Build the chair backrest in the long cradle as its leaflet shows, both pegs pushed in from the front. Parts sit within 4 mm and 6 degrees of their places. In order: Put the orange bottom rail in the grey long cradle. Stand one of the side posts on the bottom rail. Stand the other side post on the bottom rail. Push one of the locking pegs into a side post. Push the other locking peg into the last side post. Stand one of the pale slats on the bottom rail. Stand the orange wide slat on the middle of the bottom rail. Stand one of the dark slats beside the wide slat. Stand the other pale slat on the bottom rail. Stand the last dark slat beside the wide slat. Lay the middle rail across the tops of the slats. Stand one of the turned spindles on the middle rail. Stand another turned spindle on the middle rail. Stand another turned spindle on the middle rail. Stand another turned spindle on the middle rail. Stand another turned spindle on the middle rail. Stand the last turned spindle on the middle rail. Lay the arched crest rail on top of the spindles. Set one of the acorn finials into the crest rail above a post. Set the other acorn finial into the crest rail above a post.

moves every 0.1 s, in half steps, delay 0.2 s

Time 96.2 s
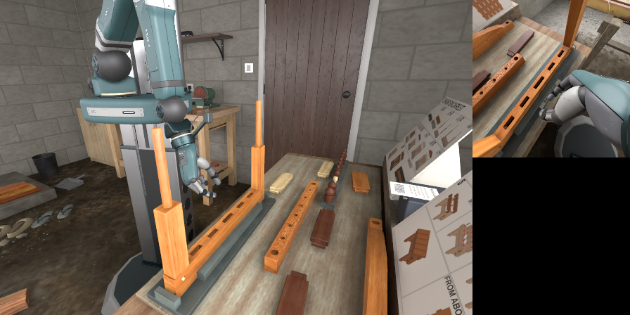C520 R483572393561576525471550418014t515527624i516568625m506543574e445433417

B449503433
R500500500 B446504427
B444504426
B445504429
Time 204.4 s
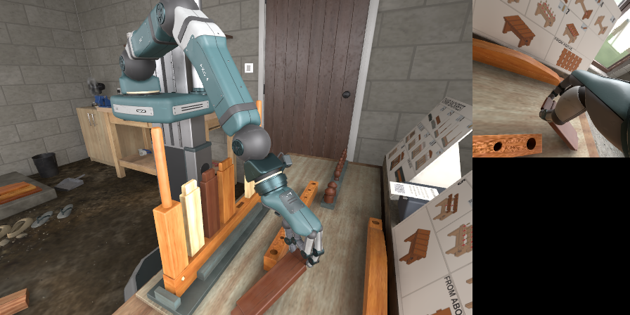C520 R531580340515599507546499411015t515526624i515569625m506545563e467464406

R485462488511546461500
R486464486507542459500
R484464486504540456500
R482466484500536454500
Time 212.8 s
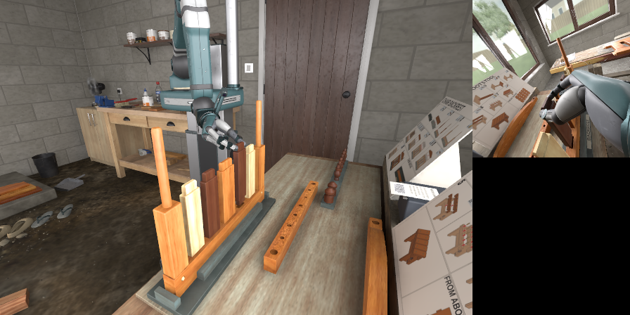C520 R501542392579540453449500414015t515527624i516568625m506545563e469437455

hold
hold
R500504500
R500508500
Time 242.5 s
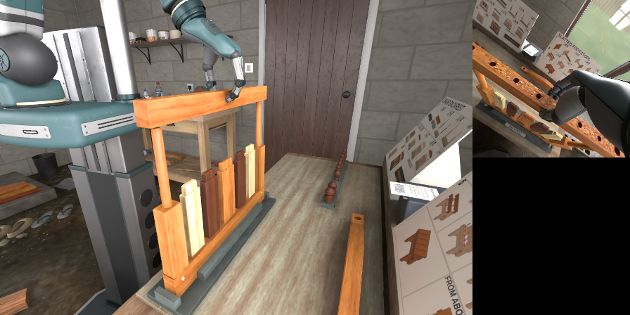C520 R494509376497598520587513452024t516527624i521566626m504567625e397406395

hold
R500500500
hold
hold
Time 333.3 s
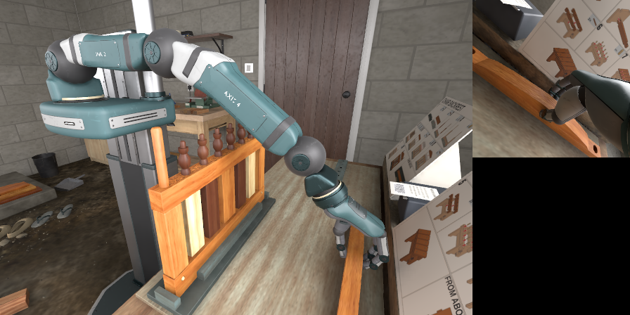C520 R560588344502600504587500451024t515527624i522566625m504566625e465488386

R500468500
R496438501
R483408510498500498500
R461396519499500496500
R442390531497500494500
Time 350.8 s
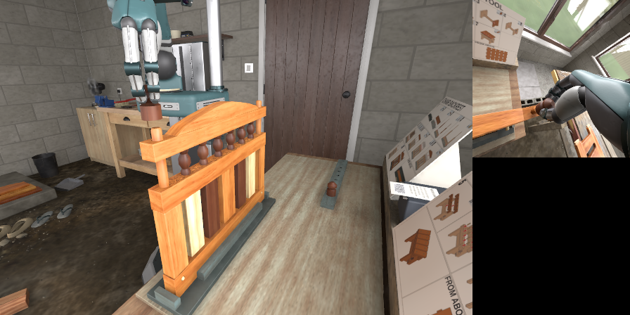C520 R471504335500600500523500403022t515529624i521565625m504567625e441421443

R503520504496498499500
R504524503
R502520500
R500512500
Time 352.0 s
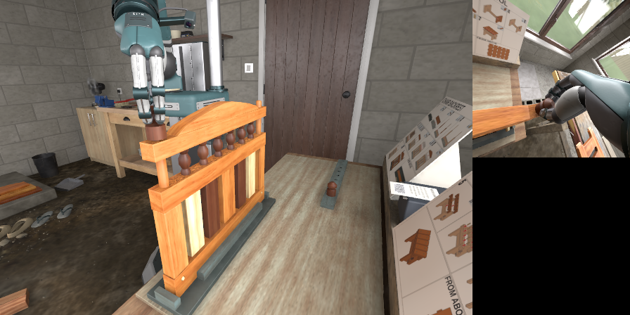C520 R471512336498600498526498404023t515528624i521566625m504567625e442423441

Rt500495500i500505500m500505500
Rt500488500i500512500m500512500
Ri500510500m500508500
Rt501493500i500506500
hold
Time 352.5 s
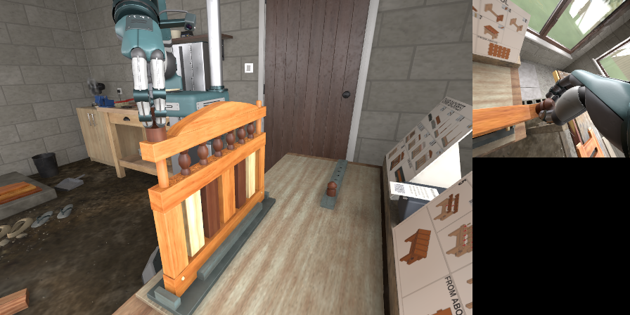C520 R471512336498600498526498404040t515520625i521574626m504575625e442423441

hold
hold
Rt500501500
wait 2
R500472502
R505444505t500503500i500496500m500496500
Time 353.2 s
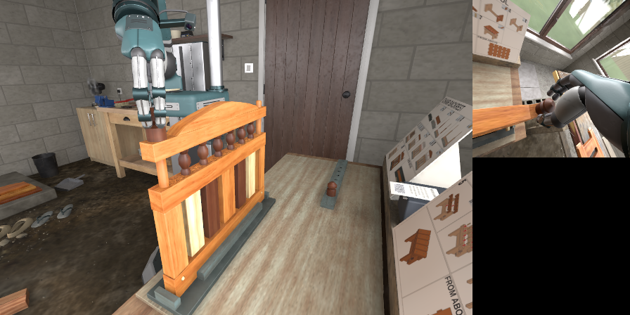C520 R471512336498600498526498404046t515516625i521577626m504578625e442423441

R528442520503504492500t500505500m500499500
R554462535508510487500t500503500m500497500
R580500551513514481500t500505499i500496499
R597536563515516478500t499500500i499500500
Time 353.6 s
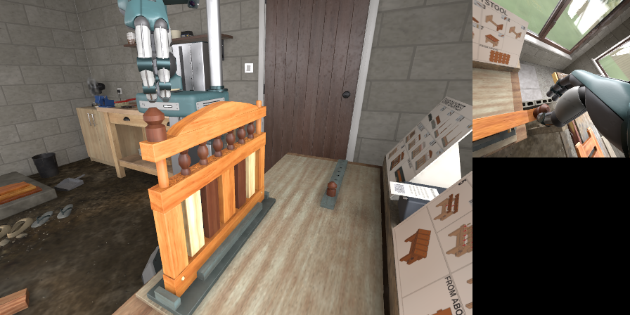C520 R477502340503600500523499403040t516520625i521574626m504576625e442419446

R604556568515514480500i500501500
R606560570513508481500t500498500
R603562574510500487500t500499500
R603562576507492493500
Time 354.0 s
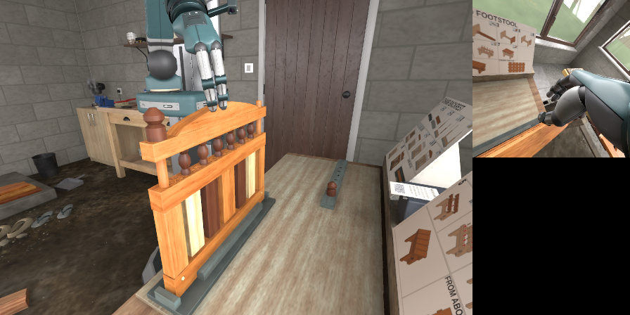C520 R498512354518598509514507401039t515520624i521574625m504574625e449419449

R601564578502480498500
R599566579498472502500
R598566581494466503500
R596570583493464505500
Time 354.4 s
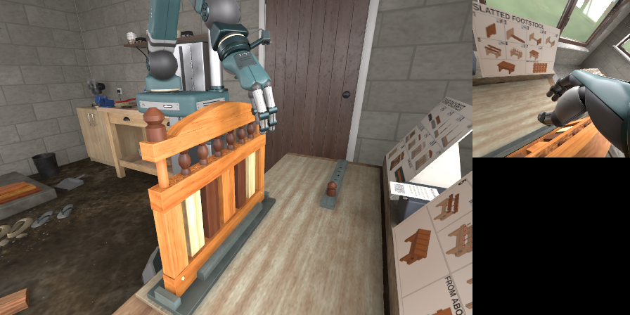C520 R519526370519597514527508404039t515520624i521574625m504574625e458422449

R596570585493462505500
R596568585491462505500
R596568585491462505500
R596568585491462505500
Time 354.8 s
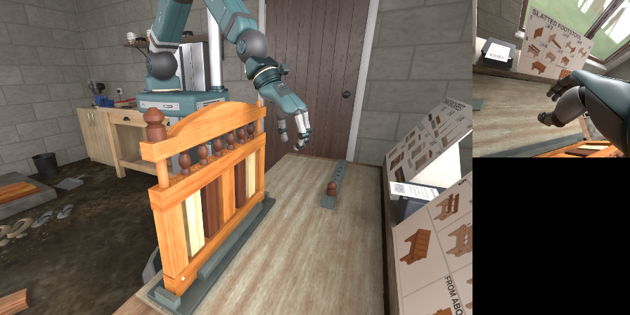C520 R539541387511599512552505415039t515520624i521574625m504574625e470428450

R596568583491462505500
R596568583489462505500
R596570585490462503500
R594568585490464503500
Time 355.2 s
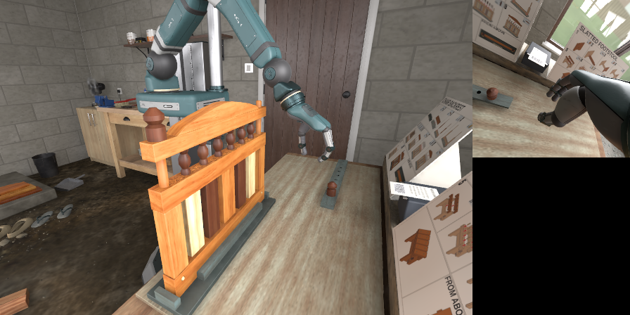C520 R558555404504600508573503432039t515520624i521574625m504574625e484438453

R587566578492468503500
R574564568492472501500
R551556545494482499500
R527546524496490499500
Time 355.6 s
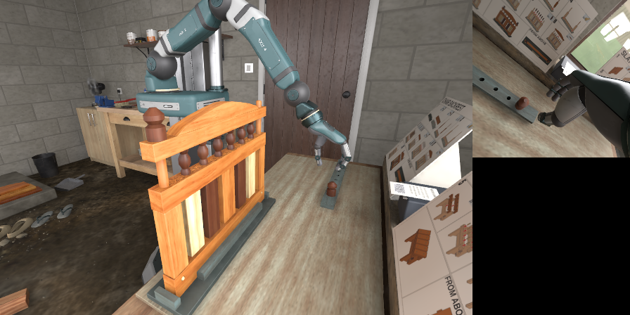C520 R576570420500600501588501452039t515520624i521574625m504574625e497451457

R511526509
hold
R500500502
hold
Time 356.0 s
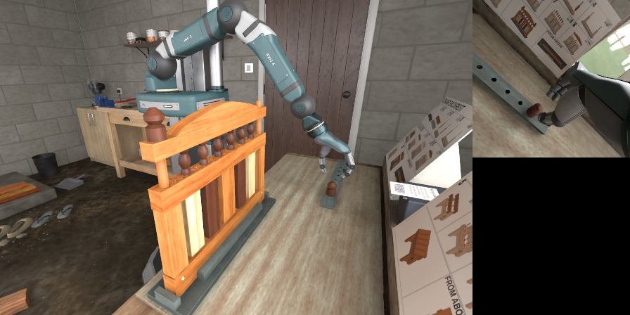C520 R579576423500600500590500456039t515520624i521574625m504574625e500457458

hold
hold
R500522500
R502546498
R502556498
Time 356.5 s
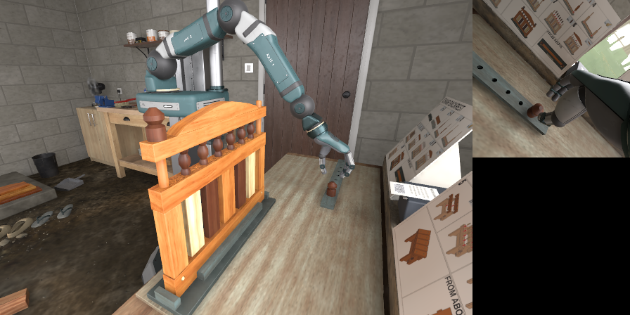C520 R579577423500600500590500456039t515520624i521574625m504574625e500458458

R500548500
R498528502
hold
hold
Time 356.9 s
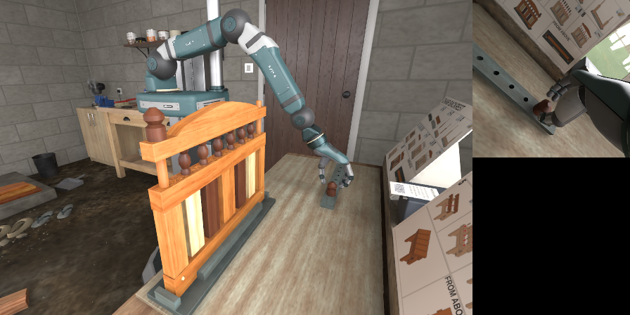C520 R579587423500600500590500456039t515520624i521574625m504574625e503466457

Rt500505500i500495500m500495500
hold
Rt500505500i500495500m500495500
Rt500504500i500494500m500495500
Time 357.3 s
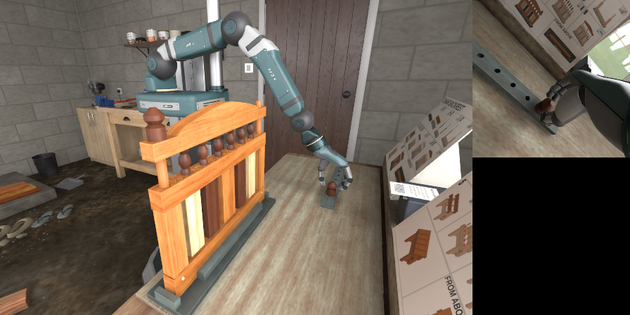C520 R580588423500600500590500456033t515523624i521571626m504571625e503466457

R500500500t500504500i500495500m500495500
Rt500504500i500494500m500495500
Rt500499500i500499500m500495500
Rt500506499i500496499m500499500
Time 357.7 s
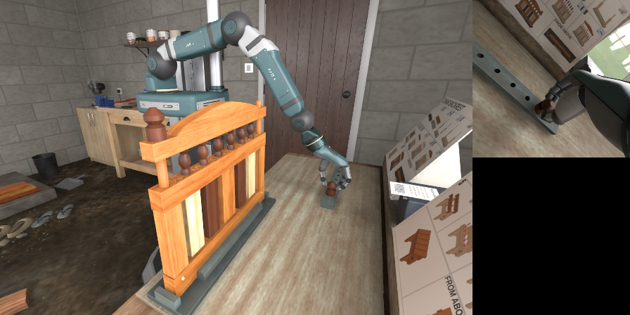C520 R580588423500600500590500456025t515526625i521566626m504566625e503466457

Rt501512497i499493498m500498499
Rt502518495i499490497m500497498
hold
Rt501516496i499489497m500494498
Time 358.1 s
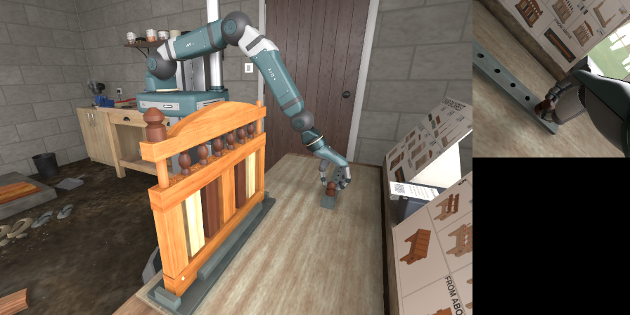C520 R580588423500600500590500456023t515527624i521565626m504565625e503466457

hold
hold
R498470500
R492438499
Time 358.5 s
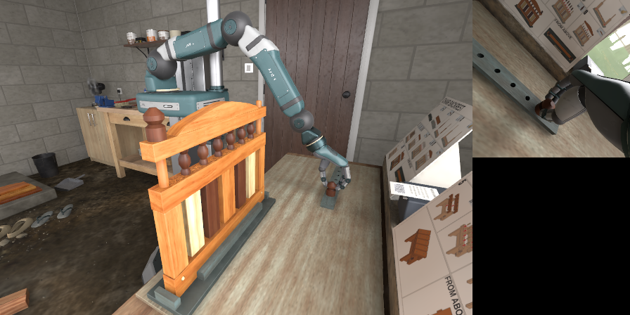C520 R580588423500600500590500456023t515527624i521565626m503565625e503466457

R467408494497504494500
R439394490493506489500
R425386488491506489500
R421386488491508489500
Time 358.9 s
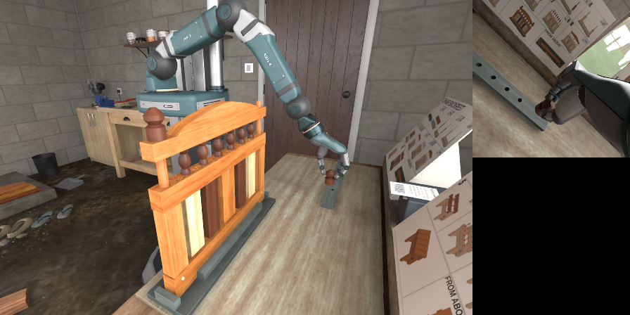C520 R573570421505600497588495454023t515527624i521565626m503565625e496449458

R419388485491508489500
R417388485491508489500
R417386485491510489500
R419388485491510489500
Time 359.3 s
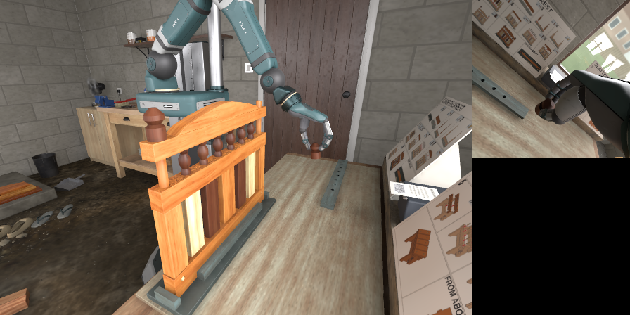C520 R557546419513599490585483450022t515527624i521565626m503565625e480428462

R419390487493510493500
R415390489496510499500
R412392495505512507500
R411396499512514514500
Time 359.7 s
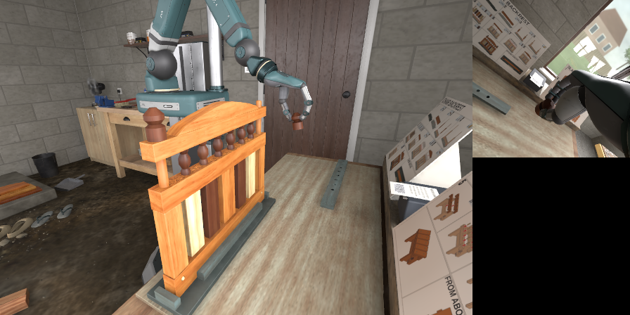C520 R540523416518597484580476445022t515527624i521565626m503565625e459412472

R413406501518514518500
R421424504521514523500
R441466504520510519500
R464504499513508512500
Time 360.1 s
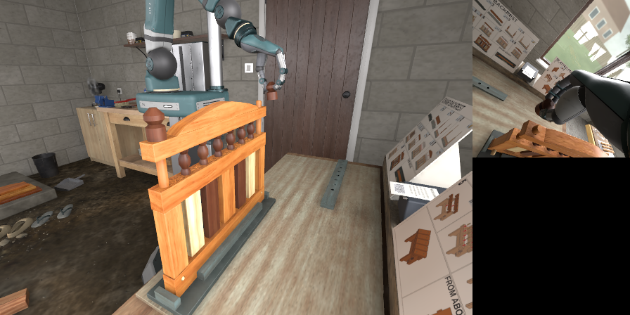C520 R522504417506600494576492435022t515527624i521565626m503565625e439405485

R484514498507504507500
R494506497
hold
hold
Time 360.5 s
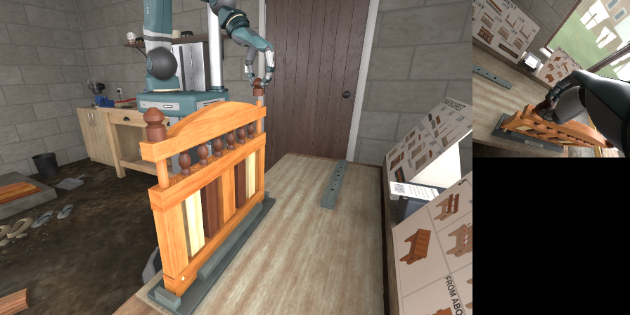C520 R517504418500600500573500432022t515527624i521565626m503565625e438405485

hold
hold
Rt500516496
R500500500
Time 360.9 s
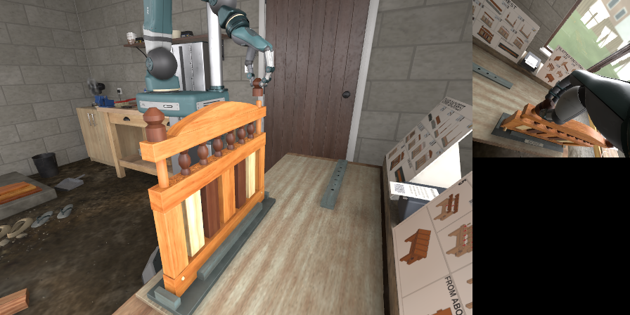C520 R517504417500600500573500432022t515527624i521565626m503565625e438405485

hold
hold
hold
R502510500498498498500
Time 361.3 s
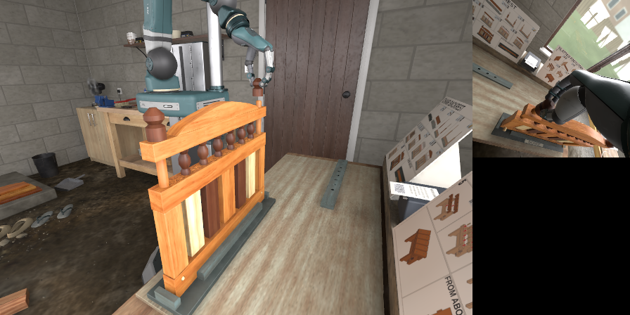C520 R517504417500600500573500432023t514527624i521564626m503565625e438405485

R504520503496498497500
R502524500
R500520500
R500512500
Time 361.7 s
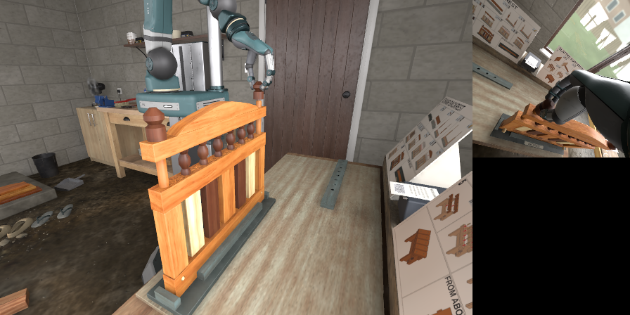C520 R517508418501600498574498433023t514527624i521564626m503565625e440405484

hold
hold
hold
R500512502498498500500
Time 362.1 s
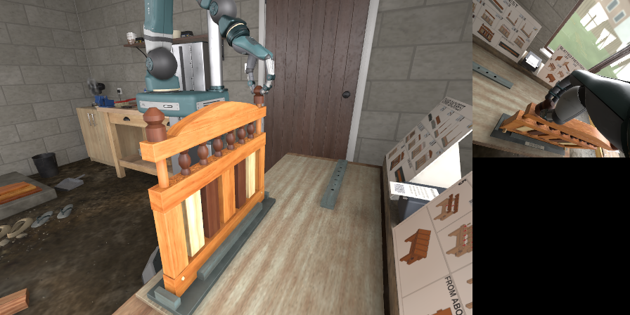C520 R517509418501600499574498433023t514527624i521564626m503565625e440405483

R500522502496494501500t501512497i500492498m501496498
R500518500t500504499i500497499m500498499
Rt500499500i500501500m500501500
Rt500497500i500503500m500503500
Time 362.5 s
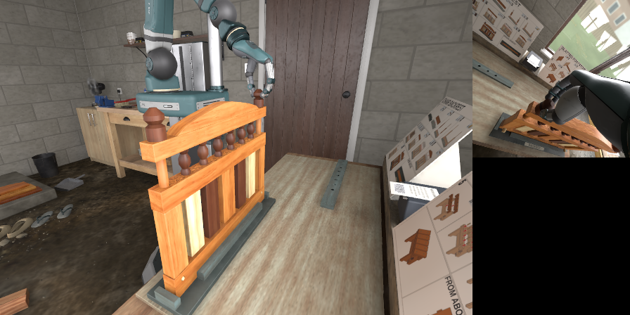C520 R518512418500600497576497435023t514527624i521565626m504565625e442405482

Rt500495500i500505500m500505500
R500502500t501488500i500514500m500512500
Rt501491500i500511500m500510500
Rt501495500i500507500
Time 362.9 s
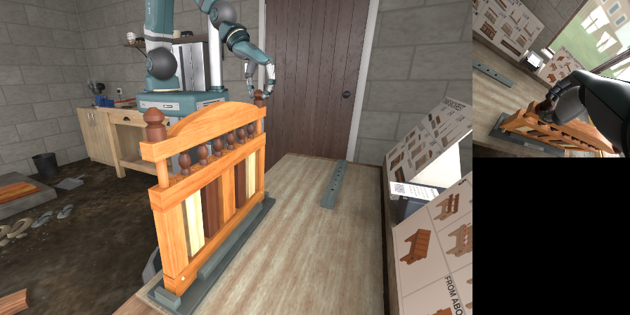C520 R517513418500600497576498435035t514521624i521571626m503571625e442406482

hold
hold
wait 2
R500470502
R498436502t500494500i500505500m501505500
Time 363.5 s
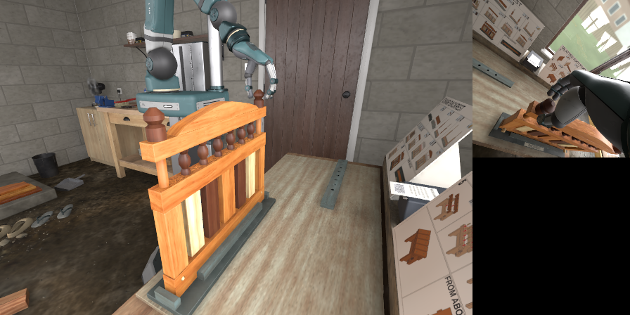C520 R517513418500600497576498435047t515516624i521578626m504578625e442406482

R491406507t500488500i500512500m501512500
R485390510
R478386513m500507500
R474394517500500500500
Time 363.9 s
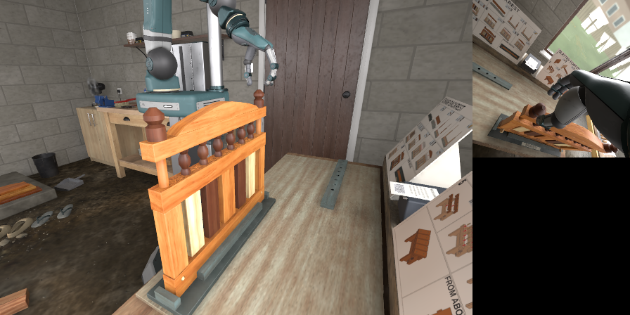C520 R516498419501600497576497435061t515509625i521585626m504585625e433404490

R476416517
R482440512500500500500
R491470505
R498490500
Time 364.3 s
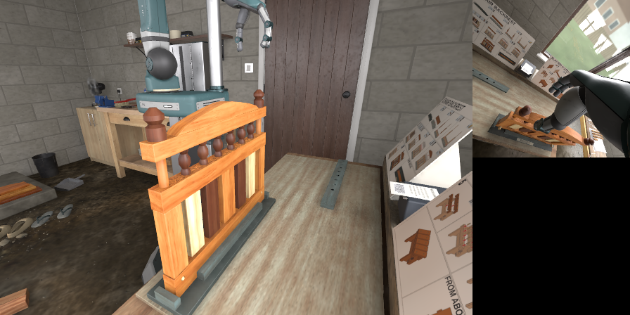C520 R511478422501600496576497435070t515504624i521590626m504589625e423404499

hold
hold
hold
hold
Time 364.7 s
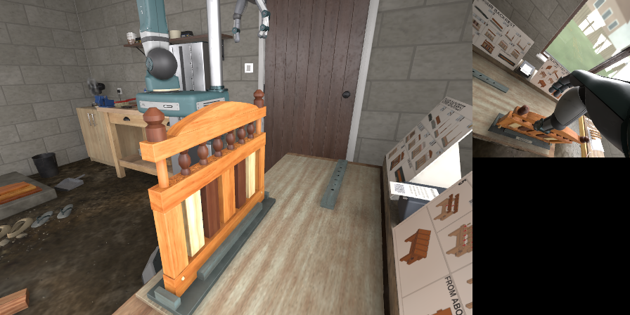C520 R511475422500600496576497435070t515504624i521590626m504589625e423404499

hold
hold
hold
hold
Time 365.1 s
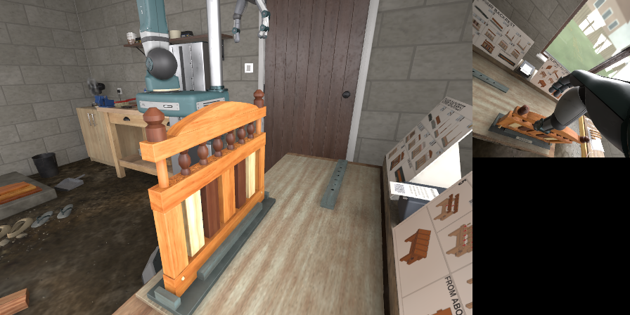C520 R511475422500600496576497435070t515504624i521590626m504589625e423404499

hold
hold
hold
hold
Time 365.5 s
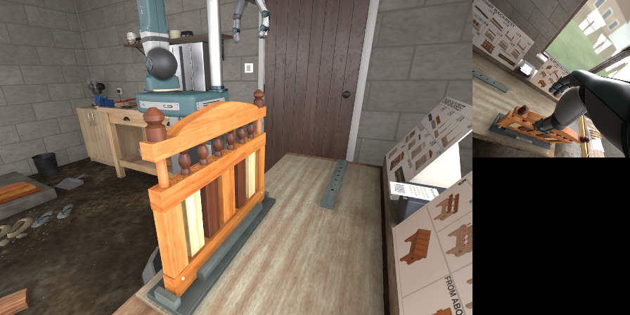C520 R511475422500600496576497435070t515504624i521590626m504589625e423404499

done
